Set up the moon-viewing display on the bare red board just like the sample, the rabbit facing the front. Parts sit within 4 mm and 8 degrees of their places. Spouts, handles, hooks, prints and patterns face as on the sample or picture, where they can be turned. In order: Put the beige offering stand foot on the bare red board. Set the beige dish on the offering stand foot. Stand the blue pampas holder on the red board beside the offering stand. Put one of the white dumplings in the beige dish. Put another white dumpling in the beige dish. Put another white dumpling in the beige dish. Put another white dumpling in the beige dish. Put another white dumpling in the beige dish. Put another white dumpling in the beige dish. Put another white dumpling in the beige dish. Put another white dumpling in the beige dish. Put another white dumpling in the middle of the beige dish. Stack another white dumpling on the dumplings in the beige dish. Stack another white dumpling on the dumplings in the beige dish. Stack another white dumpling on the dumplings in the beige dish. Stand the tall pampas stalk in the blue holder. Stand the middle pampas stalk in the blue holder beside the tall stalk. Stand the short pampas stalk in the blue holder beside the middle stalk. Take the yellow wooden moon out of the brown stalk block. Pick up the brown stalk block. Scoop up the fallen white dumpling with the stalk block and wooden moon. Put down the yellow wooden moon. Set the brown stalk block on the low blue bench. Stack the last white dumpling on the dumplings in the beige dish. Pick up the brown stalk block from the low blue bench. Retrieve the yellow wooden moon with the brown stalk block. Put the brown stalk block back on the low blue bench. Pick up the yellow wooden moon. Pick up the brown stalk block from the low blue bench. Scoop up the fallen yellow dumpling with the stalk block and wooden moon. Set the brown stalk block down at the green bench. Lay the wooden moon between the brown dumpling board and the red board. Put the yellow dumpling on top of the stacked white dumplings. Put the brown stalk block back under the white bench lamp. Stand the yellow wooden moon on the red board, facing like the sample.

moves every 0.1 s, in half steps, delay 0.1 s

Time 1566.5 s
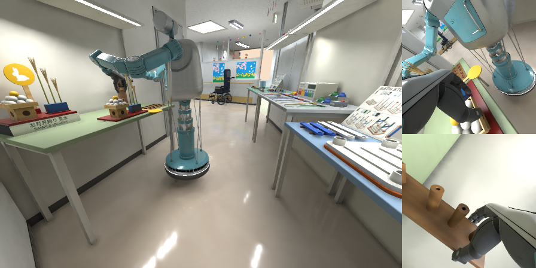C522 R289506646458539582411500455075t515502625i521592626m504592625e380498668 L365521507499600500467500406026t515482624i515425625m506457574e415487461

R496512552479524492500 L567500452
R500514551479524492500 L562500455
R506516552481524494500 L547500467
R510518553479522494500 L531500480
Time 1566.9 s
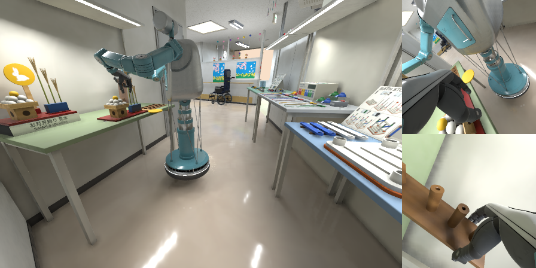C522 R289509657476554581404500471075t515502625i521592626m504592625e380497668 L379521497499600500467500406026t515482624i515425625m506457574e430486451

R512522553478522496500 L514500491
R516522552478522496500
R521524549480520498500
R523524546480520498500
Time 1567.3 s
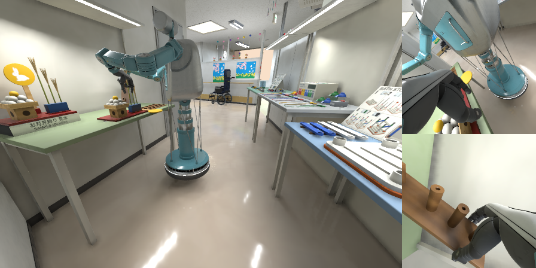C522 R293514668490567574401500487075t515502625i521592626m504592625e381497671 L382521495500600500467500406026t515482624i515425625m506457574e434485449

R525526546478520498500
R526528544478520500500
R528530542480518500500
R529530540480518500500
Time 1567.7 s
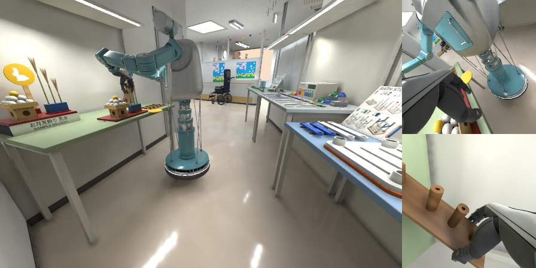C522 R298521677501578563400500501075t515502625i521592626m504592625e386498675 L382521495500600500467500406026t515482624i515425625m506457574e434485449

R529532538479518502500
R531534537479518502500
R532536533481516502500e535504527
R533536529481514504500
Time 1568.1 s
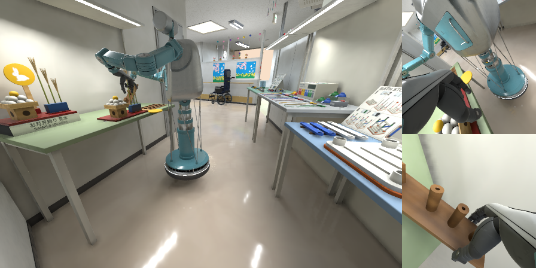C522 R305528685508586550401501514075t516502625i521592626m504592625e392500680 L381521495500600500467500406026t515482624i515425625m506457574e434485449

R533536527479514504500
R532538525479514504500
R530540522481512504500
R528542522481510504500
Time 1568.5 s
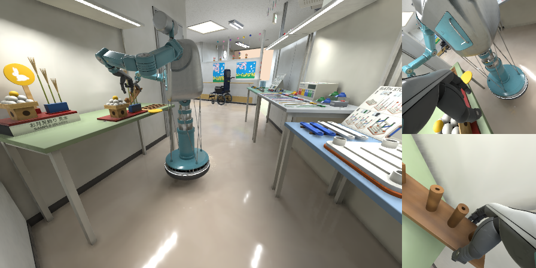C522 R312537690509593535403501524075t515502625i521592626m504592625e400501685 L381521495500600500467500406026t515482624i515425625m506457574e434485449

R523542519480508506500
R518542514480508506500
R509542504482504507500
R501542496482502507500
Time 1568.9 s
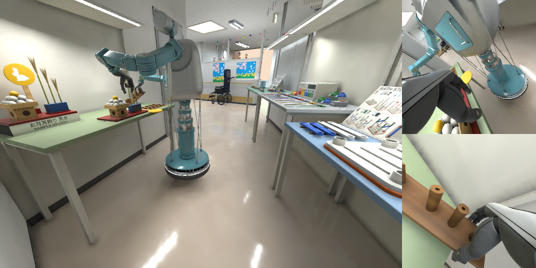C522 R316546693507597521404500529075t515502625i521592626m504592625e408504687 L382521495500600500467500406026t515482624i515425625m506457574e434485449

R496544489483500505500
R494544480483500505500
R489542471482500507500
R487542465482500507500
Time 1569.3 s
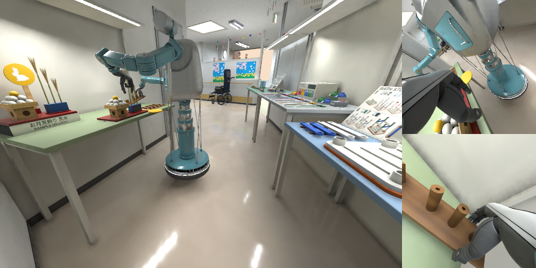C522 R315556690503600508404501530075t515502625i521592626m504592625e410507685 L381521495500600500467500406026t515482624i515425625m506457574e434485449

R484542460482500507500
R483542454483500505500
R480540445485500505500
R478536438485500505500
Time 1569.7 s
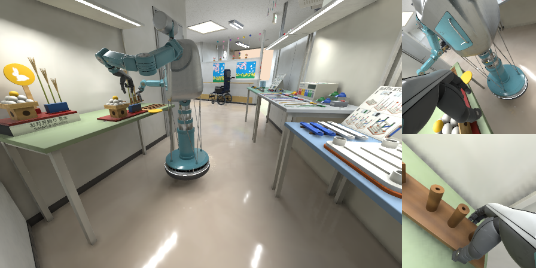C522 R312565680499600495404501529075t515502625i521592626m504592625e408512680 L381521495500600500467500406026t515482624i515425625m506457574e434485449

R477524434489500504500
R475510430
R474502425
R472498425
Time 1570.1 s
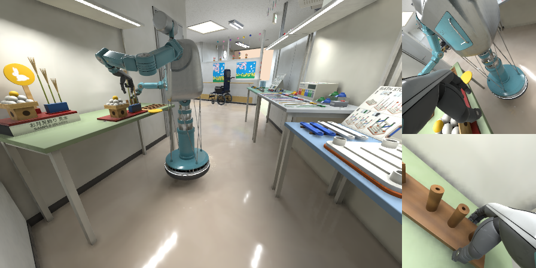C522 R307570666497599489404501529075t515502625i521592626m504592625e404516672 L381521495500600500467500406026t515482624i515425625m506457574e434485449

R472498425
R472498425
R474498425
R474498425
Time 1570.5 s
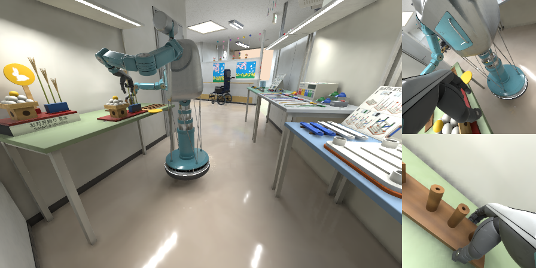C522 R301570650497599489404501529075t515502625i521592626m504592625e398518662 L381521495500600500467500406026t515482624i515425625m506457574e434485449

R473498423
R473498423
R474498425
R474498425
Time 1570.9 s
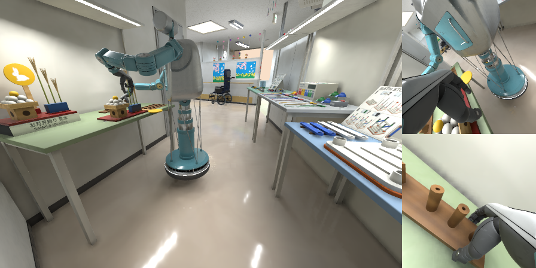C522 R295570633497599489404501529075t515502625i521592626m504592625e392518651 L381521495500600500467500406026t515482624i515425625m506457574e434485449

R473500423
R472498425
R477498432
R481498443
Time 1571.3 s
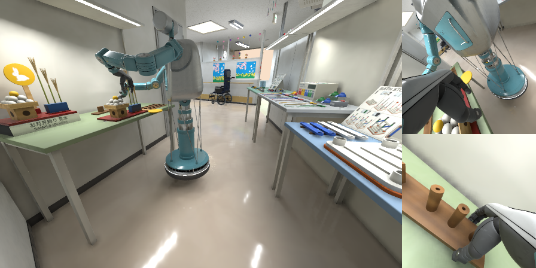C522 R289569618497599489404501529075t515502625i521592626m504592625e385515639 L381521495500600500467500406026t515482624i515425625m506457574e434485449

R486500458
R491498474
R496498489
hold
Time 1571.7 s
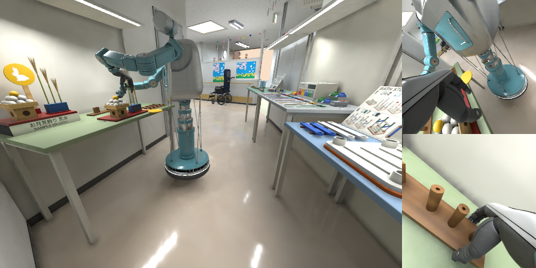C522 R287570610497599489404501529075t515502625i521592626m504592625e381511631 L381521495500600500467500406026t515482624i515425625m506457574e434485449

hold
R500504500
R500508500
R500506500
R500504500
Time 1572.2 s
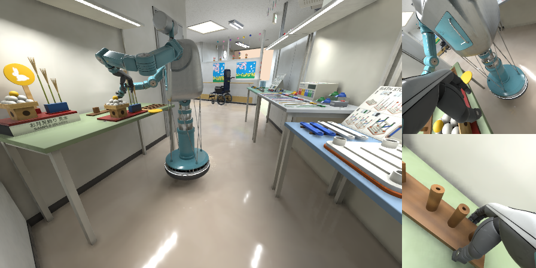C522 R287570610497599489404501529075t515502625i521592626m504592625e380511631 L381521495500600500467500406026t515482624i515425625m506457574e434485449

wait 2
Rt501518500i499489501m501493500 L500500500
Rt500506500i500496500m500498500
Rt500499500i500501500m500501500
R500504500t500499500i500501500
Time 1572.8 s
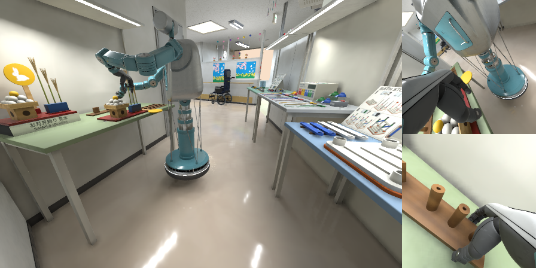C522 R287571610497599490404500530076t515501624i521592626m504592625e380511631 L382521495500600500467500406026t515482624i515425625m506457574e434485449

Rt500499500i500502500m500502500
Rt500499500i500503500m500504500
Rt500495500i500506500m500508500
Rt500492500i500508500m500513501
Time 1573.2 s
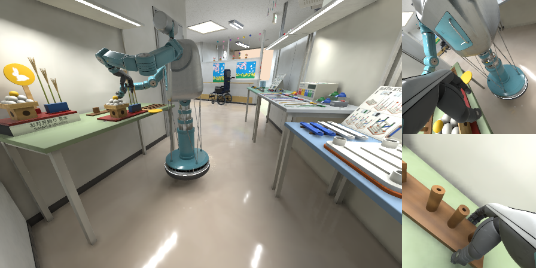C522 R287571610497599490404500529081t515499624i521595626m504594624e380511631 L382521495500600500467500406026t515482624i515425625m506457574e434485449

Rm500513501
Ri500503499m500510500
Rt500499500i500501500m500506500
hold
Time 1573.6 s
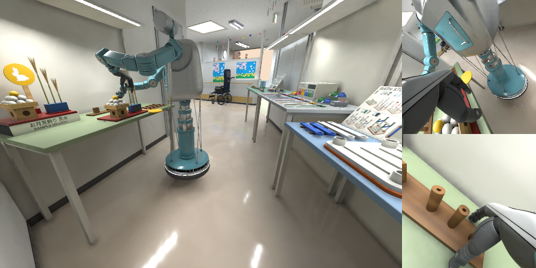C522 R287571610497599490404500529096t515491624i521602625m504607625e380511631 L382521495500600500467500406026t515482624i515425625m506457574e434485449

Rm500501500
Rm500499500
R500502502m500498500
R500494502m500497500
R502482500m500496501
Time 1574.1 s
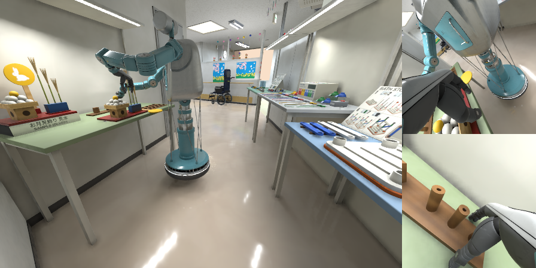C522 R287571610497599490404500529096t515491624i521603625m504609625e380511631 L382521495500600500467500406026t515482624i515425625m506457574e434485449

R500462500m500496500
R500446500
R498432500
R502428500e496496520
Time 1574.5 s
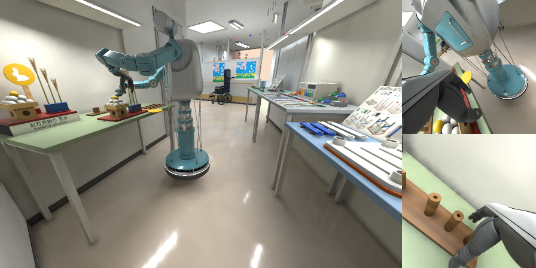C522 R287564610497599489404500530096t515491624i521603625m504604625e381511632 L382521495500600500467500406026t515482624i515425625m506457574e434485449

R515430505e502500533 Le500492498
R532438513
R553450519
R565460521
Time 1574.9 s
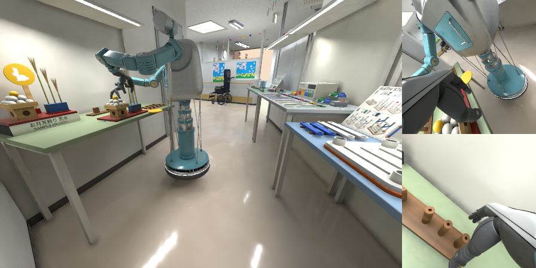C522 R290549611497599489404500529096t515491624i521603625m504603625e382512638 L382521495500600500467500406026t515482624i515425625m506457574e434484449

R555472519
R536482513
R519494506
hold
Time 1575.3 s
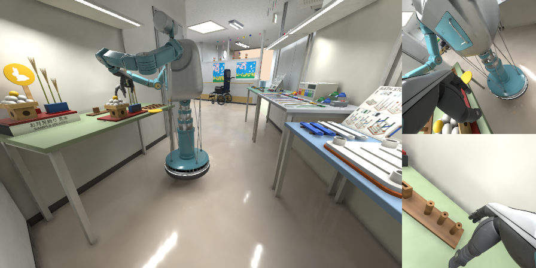C522 R301542615497599489404500529096t515491624i521603625m504603625e388517645 L382521495500600500467500406026t515482624i515425625m506457574e434484449

hold
hold
hold
B499499499
B495496493
